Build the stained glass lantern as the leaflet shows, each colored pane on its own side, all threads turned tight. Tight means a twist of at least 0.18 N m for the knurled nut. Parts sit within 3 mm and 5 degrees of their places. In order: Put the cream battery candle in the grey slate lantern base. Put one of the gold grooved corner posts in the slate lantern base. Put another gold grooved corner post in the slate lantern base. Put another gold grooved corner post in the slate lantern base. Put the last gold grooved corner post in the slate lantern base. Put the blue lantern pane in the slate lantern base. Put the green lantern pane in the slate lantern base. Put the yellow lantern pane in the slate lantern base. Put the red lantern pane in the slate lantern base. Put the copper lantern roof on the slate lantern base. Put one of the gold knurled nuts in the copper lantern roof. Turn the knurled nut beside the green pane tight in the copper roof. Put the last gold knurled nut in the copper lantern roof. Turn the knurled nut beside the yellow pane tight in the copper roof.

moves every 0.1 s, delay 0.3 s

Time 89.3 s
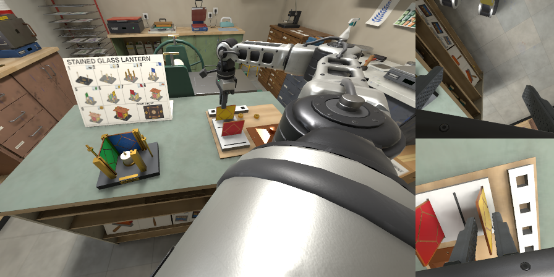C547 R515589386500600500480500598022e571530340 L437543232500600500440500420110e402492169 E447547

hold
hold
R500500500500500500478
hold
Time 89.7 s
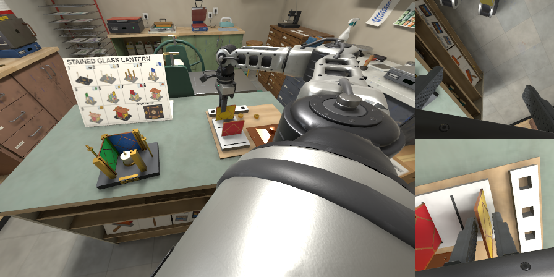C547 R515593386500600500480500598022e570530340 L437543232500600500440500420110e402492169 E447547

hold
hold
hold
hold
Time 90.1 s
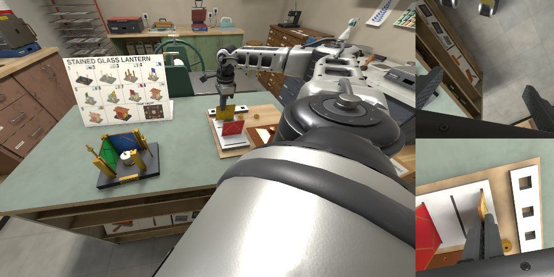C547 R515593386500600500480500598002e571530340 L437543232500600500440500420110e402492169 E447547

R500490500
R499479499
R492473493500497500500
R483472486500493500500
R473473479500488500500
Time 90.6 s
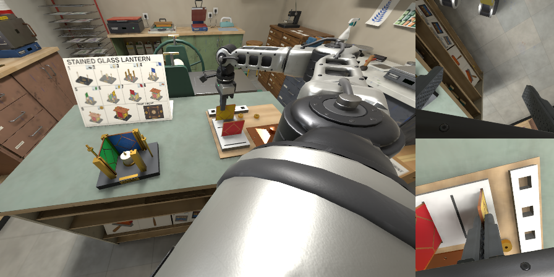C547 R515591386500600500480500598002e571530340 L437543232500600500440500420110e402492169 E447547

R466475474500483500500
R463478471500479499500
R462479470500477500500e478493511 Le500500501
R461480469499475500500
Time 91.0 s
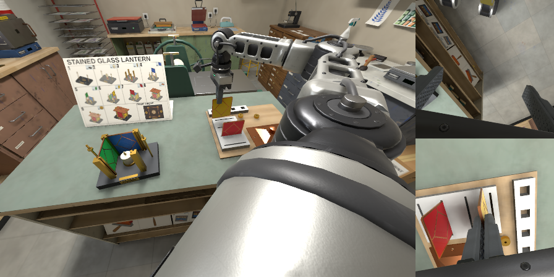C547 R506578379500600500468500595002e567529342 L437543232500600500440500420110e402492169 E447547

R461480469499474500500
R461481469500472500500
R460480469500472500500
R460481469500471500500
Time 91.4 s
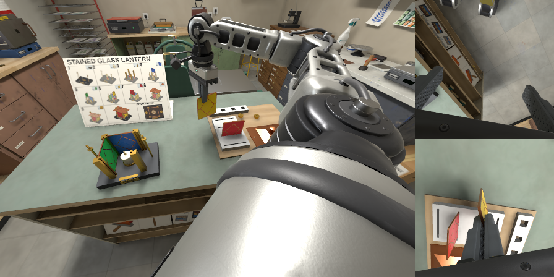C547 R492570367500600500441500580002e560527346 L437543232500600500440500420110e402492169 E447547

R461481469500471500500e462486506
R461481469499472500500e460486504
R461480469499473501500
R460483468500474501500
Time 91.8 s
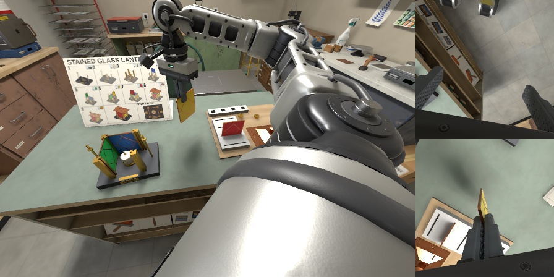C547 R475562354500600501413500549002e545524350 L437543232500600500440500420110e402493169 E447547

R460485468500475500500
R460489469500477500500
R462495471500480500500
R469506475500483501500
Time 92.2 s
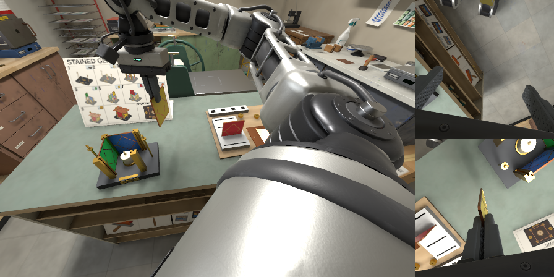C547 R458554340500600500401500510002e527518351 L437543232500600500440500420110e402492169 E447547

R477514481500486501500
R486519489500492500500
R493518495
R498512499e502502501
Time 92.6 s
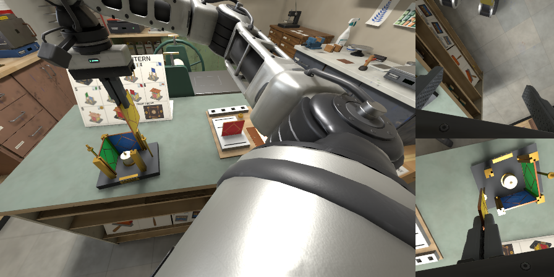C547 R442552328500600500402500479002e509516348 L437543232500600500440500420110e402492169 E447547

hold
hold
hold
R500500500500500500500
